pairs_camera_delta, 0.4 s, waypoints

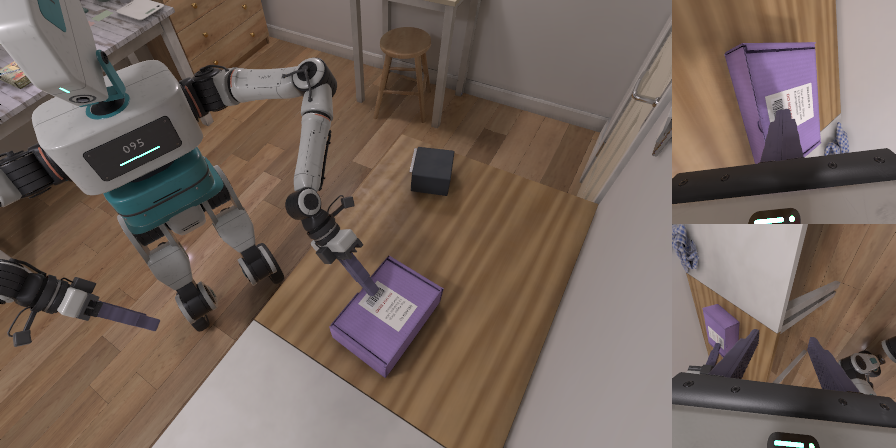R -410 208 865, 69 41 60, -67 4 74, 80. L 83 151 938, 59 75 30, 50 -5 -87, 0. Base. Camera 1728, -10 -58 -81

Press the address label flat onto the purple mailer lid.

R: position x=+0 y=+1 z=+0 rotation rx=+0.3 ry=+0.3 rz=-0.2 | L: position x=+1 y=+6 z=+5 rotation rx=+0.0 ry=+0.0 rz=+0.2 grip=+1 | base forward=+0 left=+0 turn_left=+0.0
